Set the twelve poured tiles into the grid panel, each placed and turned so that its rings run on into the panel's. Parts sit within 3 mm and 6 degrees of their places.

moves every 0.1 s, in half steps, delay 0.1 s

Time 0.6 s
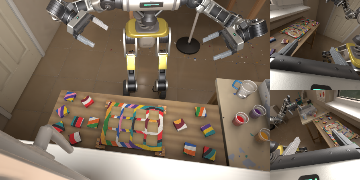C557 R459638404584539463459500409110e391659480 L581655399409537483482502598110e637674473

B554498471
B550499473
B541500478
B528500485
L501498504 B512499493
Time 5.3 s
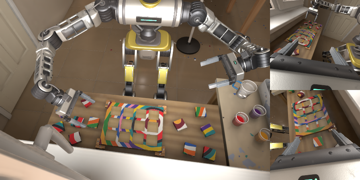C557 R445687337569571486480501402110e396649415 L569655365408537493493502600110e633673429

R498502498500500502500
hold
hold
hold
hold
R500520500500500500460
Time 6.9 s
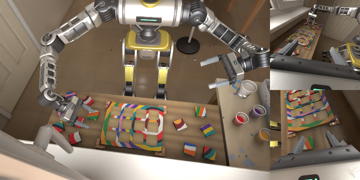C557 R444701336568572487480500402070e398654415 L569655365408537493493502600110e633673429

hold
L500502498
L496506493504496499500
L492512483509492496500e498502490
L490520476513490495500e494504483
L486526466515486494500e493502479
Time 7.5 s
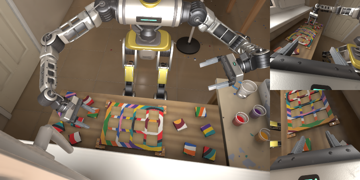C557 R444701336568572487480500402070e398654415 L569657364408539491490499599110e633673428

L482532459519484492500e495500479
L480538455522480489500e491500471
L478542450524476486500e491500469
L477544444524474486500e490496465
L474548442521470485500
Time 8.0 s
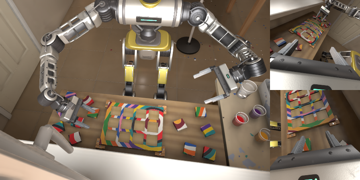C557 R444701336568572487480500402070e398654415 L564666352414549485473482594110e631674421

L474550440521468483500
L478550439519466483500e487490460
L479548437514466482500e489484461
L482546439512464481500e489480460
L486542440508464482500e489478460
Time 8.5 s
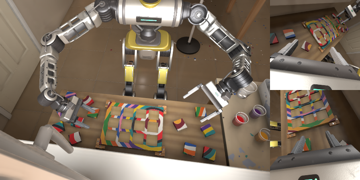C557 R444701336568572487480500402070e398654415 L557680335430565472443472577110e627671410

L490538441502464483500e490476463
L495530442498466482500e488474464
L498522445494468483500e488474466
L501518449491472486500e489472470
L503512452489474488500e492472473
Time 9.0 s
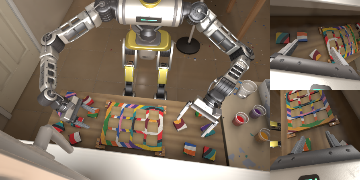C557 R444701336568572487480500402070e398654415 L555689319454576454417482554110e624665399

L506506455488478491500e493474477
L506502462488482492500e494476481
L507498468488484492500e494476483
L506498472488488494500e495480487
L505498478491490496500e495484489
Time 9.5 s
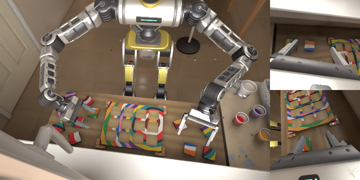C557 R444701336568572487480500402070e398654415 L556691308472573438407495537110e622657393

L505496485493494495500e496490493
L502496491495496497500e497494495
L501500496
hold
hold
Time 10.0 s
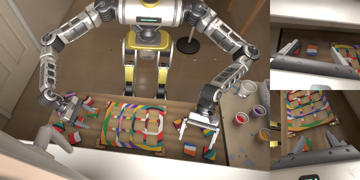C557 R444701336568572487480500402070e398654415 L557690304477570433405500532110e621655391

R500500502 L500502500500500500460
R499500515498502502500 L500518502
R496500528498504502500 L500536502
R494500545500506500500 L498550502
R492500555500506500500 L500556500
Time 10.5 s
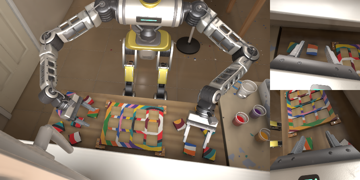C557 R444701339567573485479499402070e396654418 L557694304477570433405500532070e621657392

R494502553500506502500 L500542500
R495506542500506502500 L500522500
R497512523 L500510500
R498514509502502500500 L500506500
R500510500
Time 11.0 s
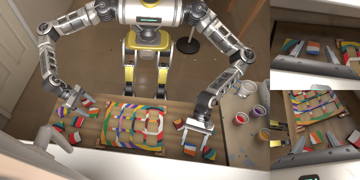C557 R442703351565574482474499403070e390651430 L557704304477570433405500532070e620660392

R500506498500500500500
hold
hold
hold
R506514499
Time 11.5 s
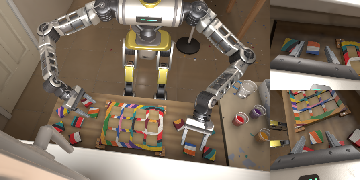C557 R442704351565574482473499404070e390652430 L557704304477570433405500532070e620660393

R512526497502498498500e506506488
R509532496
R505528495
R502522500
R500512500
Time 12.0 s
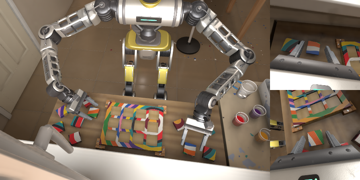C557 R444711350566573483474500403070e391654428 L557704304477570433405500532070e620660393

R500506500
hold
hold
R500500500500500500460
R500500500500500500460
R500500500500500500460
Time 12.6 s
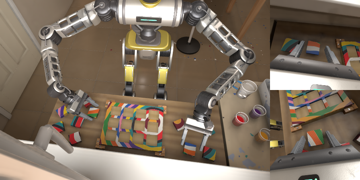C557 R444712350566573483474500403062e391655428 L557704304477570433405500532070e620660393

R500500500500500500490
R500500500500500500490
R500500500500500500490
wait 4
R505486495500504500500
R509470488500512500500
R516466480500522500500
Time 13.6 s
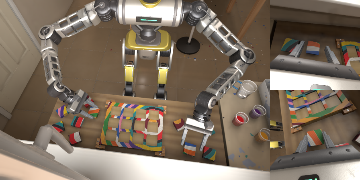C557 R445710349566573481472500404049e391654428 L557704304477570433405500532070e620660393

R520472473500532500500
R522478470500538500500
R522480470500538500500
R522484470500538500500
R523486468500538500500
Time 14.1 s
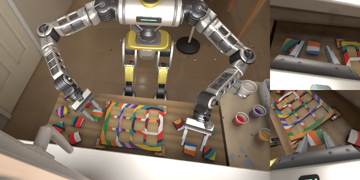C557 R450703342556574462443500418049e391651428 L557704304477570433405500532070e620660393

R523490468500538500500
R522490470500538498500
R522490470500540498500
R522492470500540500500
R522494470500538500500
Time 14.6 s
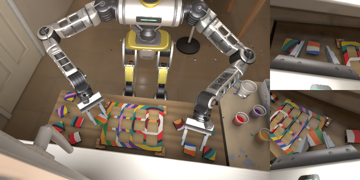C557 R457701333539573444418500443049e393651423 L557704304477570433405500532070e620660393

R520494469500538500500e522510462
R518496471500540500500
R518496473500540500500
R518498473500540498500
R518500473500538498500
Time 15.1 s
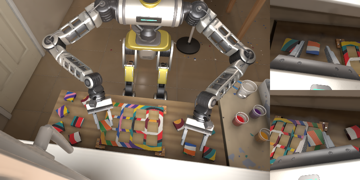C557 R462699326516573434403500477049e400655412 L557704304477570433405500532070e620660392

R517502476500538500500
R515504478500538500500
R514508482500532500500
R511512487500524500500
R505514493500512500500e517502486
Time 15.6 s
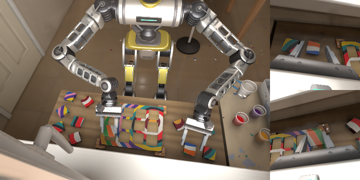C557 R467701320493573432400500510049e412660401 L557704304477570433405500532070e620660392

R502514498
R500510500
hold
R500502500
R500502500
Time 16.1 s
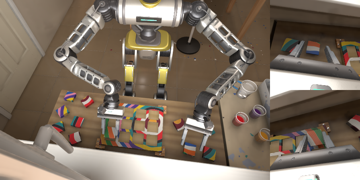C557 R467703319491573432401500513049e414661399 L557704304477570433405500532070e620660393

hold
hold
hold
R500506498502500500500 L499512496
R497514497504502501500 L498526492500498502500
R497518497 L498532492
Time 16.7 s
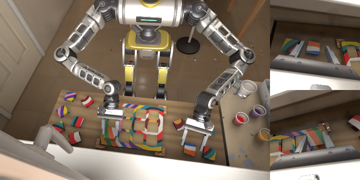C557 R467704319491574433401500513049e414661399 L557705304477570433405500532070e619661392

R500518500 L501528494
R500514502 L502520498
R500508500 L500512500
R500504500
hold
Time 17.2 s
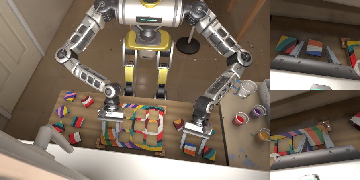C557 R467708318490574434401499514049e415663399 L557711302477570433405499531070e618664392

L500500500
R500500500500500500511 L500500500500500500460
L500500500500500500460
R498502500 L500500500500500500460
L500500500500500500490
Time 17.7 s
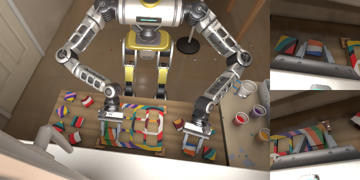C557 R467708318490574434401500514060e415663399 L557711302477570433405499531049e618664392

L500500500500500500490
R500502500 L500500500500500500490
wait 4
R498482502 L486486503500504500500
R492462508 L469472509500510500500
R469458528500502500500 L447468518500522500500e495484487
R447470553500504500510 L430472526500532498500e493484485
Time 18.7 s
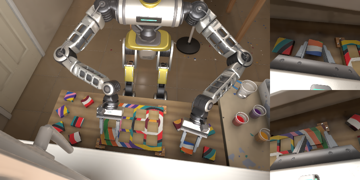C557 R465703320490574434401500514060e414661399 L552708304474570434407499537049e617663391

R433478565500504500500 L418476529500536500500e486488483
R431486567500504500500 L415482530500536500500e479494480
R431494567500504500500 L413486532500538500500e477494479
R431496567500504500500 L413486532500538500500
R431496567500504500500 L415486532500536500500
